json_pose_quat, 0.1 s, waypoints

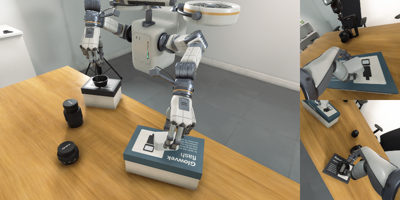R 484 93 225, -23 -7 -97, 85 47 -23, 28, tips 15 25 124, 24 69 126, 6 68 126, -10 41 66, -22 39 59. L 588 534 123, 30 -10 -95, -71 -69 -15, 47, tips 15 -13 124, 23 -75 125, 6 -75 125, -10 -42 56, -22 -42 51. Camera 943 746 550, -64 -51 -57, -63 77 2
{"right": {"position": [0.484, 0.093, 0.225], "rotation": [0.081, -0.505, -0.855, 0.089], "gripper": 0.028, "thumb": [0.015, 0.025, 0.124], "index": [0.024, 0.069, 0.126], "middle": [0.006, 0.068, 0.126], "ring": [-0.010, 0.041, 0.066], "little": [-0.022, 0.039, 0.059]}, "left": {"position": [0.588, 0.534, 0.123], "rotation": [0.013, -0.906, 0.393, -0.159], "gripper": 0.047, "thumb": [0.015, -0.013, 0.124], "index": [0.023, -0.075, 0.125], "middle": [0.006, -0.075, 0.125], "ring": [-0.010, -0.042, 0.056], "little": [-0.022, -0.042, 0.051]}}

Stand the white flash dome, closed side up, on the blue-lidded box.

{"right": {"rotation": [0.074, -0.506, -0.854, 0.090], "thumb": [0.015, 0.026, 0.124], "index": [0.024, 0.068, 0.126], "little": [-0.021, 0.040, 0.058]}, "left": {"position": [0.588, 0.534, 0.120], "rotation": [0.012, -0.905, 0.396, -0.158], "gripper": 0.032, "thumb": [0.016, -0.026, 0.123], "index": [0.023, -0.068, 0.124], "middle": [0.007, -0.068, 0.123], "ring": [-0.010, -0.042, 0.057], "little": [-0.021, -0.041, 0.052]}}
